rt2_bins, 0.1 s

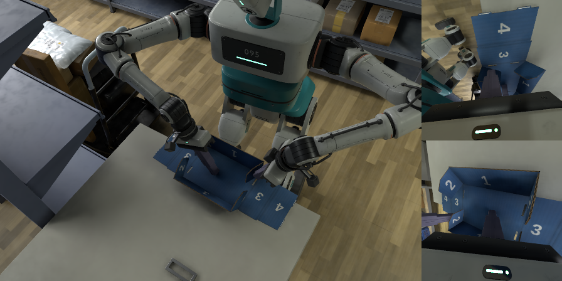R 432 -9 858, 7 47 -88, -12 -87 -47, 0. L 408 135 891, -7 -46 -88, 99 -12 -1, 0. Base. Camera 946 321 1879, -49 -31 -81, -44 89 -8

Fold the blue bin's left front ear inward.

0 128 128 128 128 128 128 255 122 118 124 128 128 128 254 128 128 128
